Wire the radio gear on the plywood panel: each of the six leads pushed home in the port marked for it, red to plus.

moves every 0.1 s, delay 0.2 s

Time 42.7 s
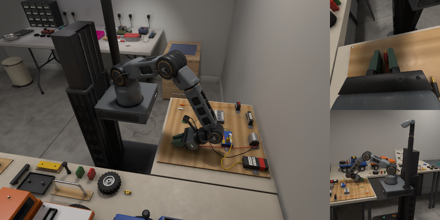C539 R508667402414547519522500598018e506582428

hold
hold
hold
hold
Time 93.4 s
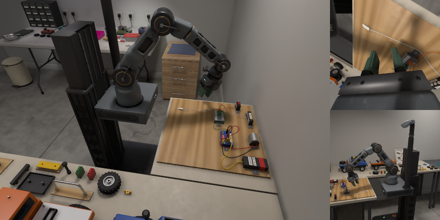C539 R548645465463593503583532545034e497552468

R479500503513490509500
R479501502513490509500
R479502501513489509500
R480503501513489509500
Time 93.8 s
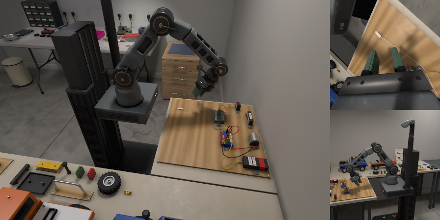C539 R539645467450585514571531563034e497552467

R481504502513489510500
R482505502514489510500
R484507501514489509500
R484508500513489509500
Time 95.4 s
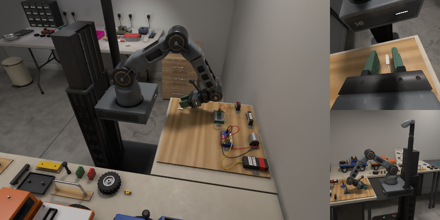C539 R521659467414547521524500597034e513569463

R501504500500499500486
R500509500
R500515500500499500500
R500517500500499500500
R500515500
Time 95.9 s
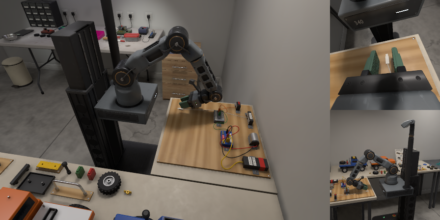C539 R521661467414547520523500597034e514572463

R500510500
R500505500
R500503500
hold
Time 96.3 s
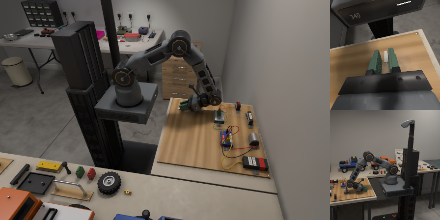C539 R521667467414547520522500598020e516575463

R500502500500500500480
hold
hold
hold
hold
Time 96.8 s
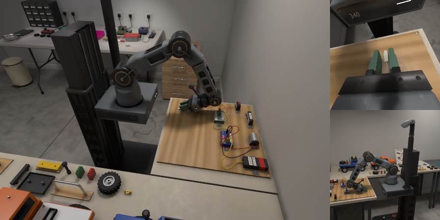C539 R522667467414546520522500598011e517575463

hold
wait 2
R502496499500500499500
R505490497501498498500
R507484495503495494500
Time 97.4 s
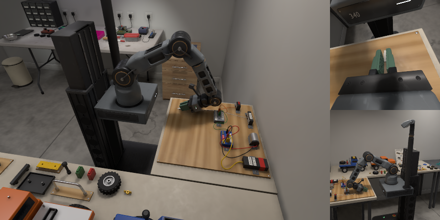C539 R522667467414547520522500598010e516575463

R509483494506492491500
R510484493508490488500
R511486492509489487500
R511487491509488487500
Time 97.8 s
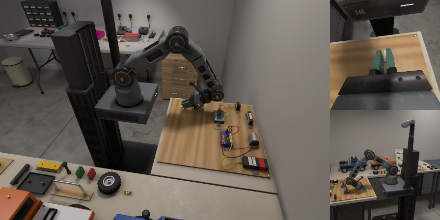C539 R525660465418556515512490599010e512568464

R511488490509488487500
R512489490509488487500
R514490489509489486500
R515490489509489487500
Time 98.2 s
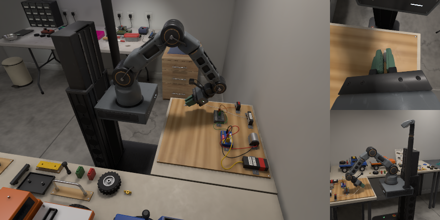C539 R530655460428569510491477597010e506561464

R515491489509488487500
R515492489508488486500
R516492488508489486500
R516493487509489487500
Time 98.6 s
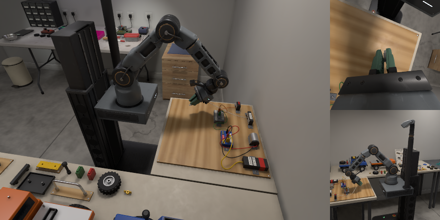C539 R537651455443582508467469589010e502557463

R517494488509488487500
R517496488509488486500
R517496488509489486500
R517497488509489487500
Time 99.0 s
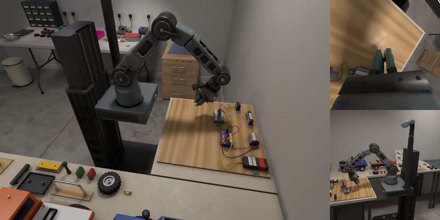C539 R543649451457589511449466579010e498554460

R518498488509488487500
R518499489509488487500
R517500489509489486500
R517501489509489486500
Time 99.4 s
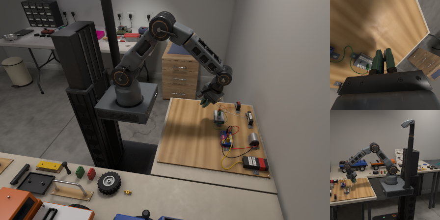C539 R550648446472594517431468564010e497554457

R517502490509489486500
R517504491509488487500
R516505491509488487500
R516505491509489486500
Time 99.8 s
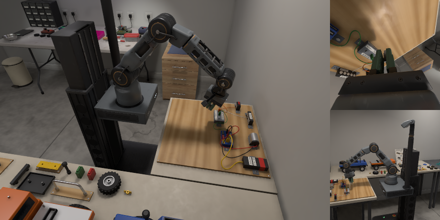C539 R557648441487596526416476548010e497555453

R515507492509489486500
R514508494509488486500
R514510495508489487500
R513511495507490489500
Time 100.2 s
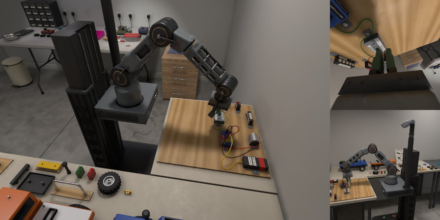C539 R564651438501593537405489530010e499559449

R512512495506492491500
R509512497505495494500
R507511499
hold
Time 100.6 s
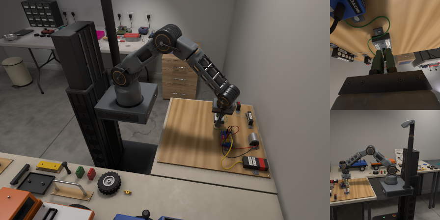C539 R569656436508589546402499518010e503564445

R501502500
hold
hold
R500503500499500498500
R500505501499500497500
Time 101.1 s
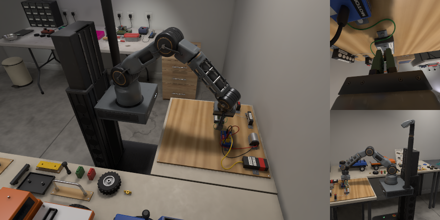C539 R570658436508588546402500518010e504565444

R500506501
R500505500
R500505500
R500504500
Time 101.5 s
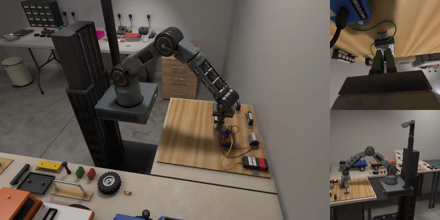C539 R570660436511588545402502518010e504566444

R500505500
R500507500
R500508500
R500510500
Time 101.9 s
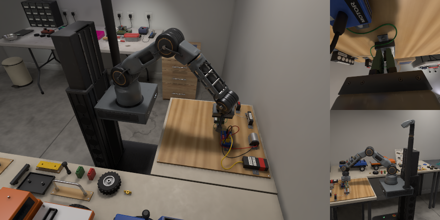C539 R570661436511588546402503518010e505566444

R500511500
R500512500
R500510500
hold
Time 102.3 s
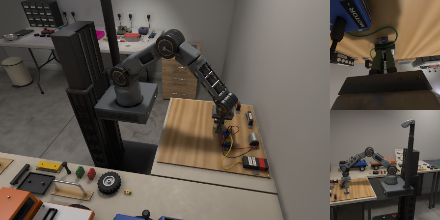C539 R570663436511588547402503518010e505567443

hold
R500507500
R500503500
R500501500
R500498500
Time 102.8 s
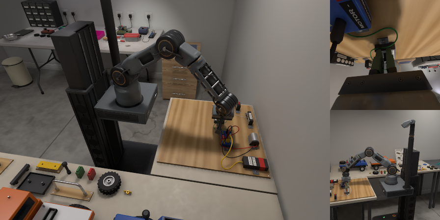C539 R570663436511588547402503518010e505567443

hold
hold
R500499500500500500510
R500499500500500500509
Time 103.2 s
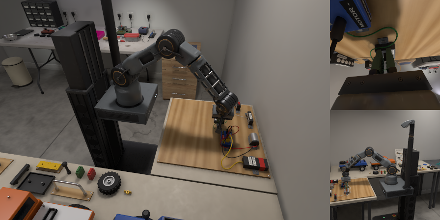C539 R570663436510589545402502518010e505567444

hold
hold
hold
hold
hold
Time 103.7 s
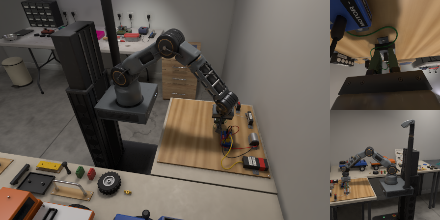C539 R570663436511589545402502518019e505567444

hold
R499495498
R498488497
R495476496500501500500
R491467497501503499500
R485465499501508499500
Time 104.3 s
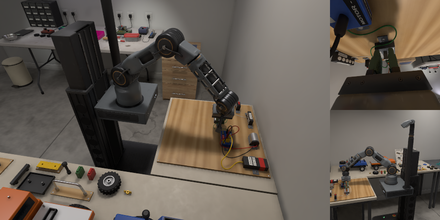C539 R569659436510589545402502518019e503564444

R481467502501513499540
R479471505502516498540
R477474507502517498540
R475478509502517499540
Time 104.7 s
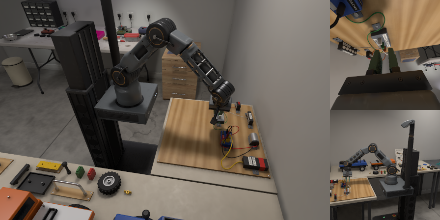C539 R561644436520587544406504535022e491552448

R474481511501516499540
R474485511501516498540
R474488510502516498540
R477491509502515499536
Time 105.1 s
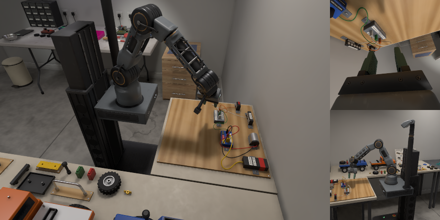C539 R552636440531586540416506554054e476543455

R481494507501512499500
R486497505501507499500
R489499503501504500500
R494500502
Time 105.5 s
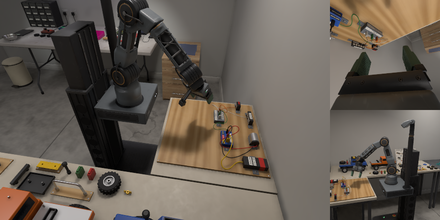C539 R543633443541584535428506570090e466538461

hold
hold
hold
hold
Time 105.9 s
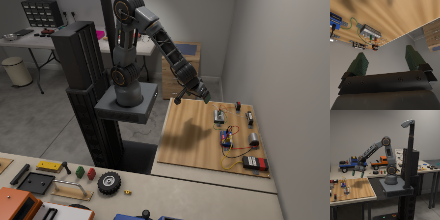C539 R541633444542584534430506571094e465538462

hold
hold
hold
hold
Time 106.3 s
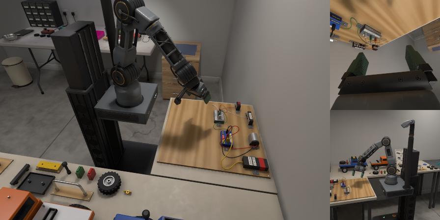C539 R541633444542584534430506571094e465538462

hold
hold
hold
hold
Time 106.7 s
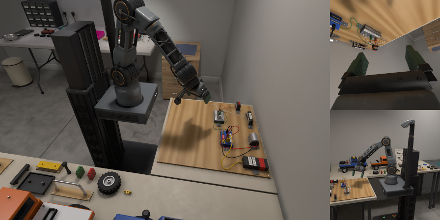C539 R541633444542584534430506571094e465538462

done
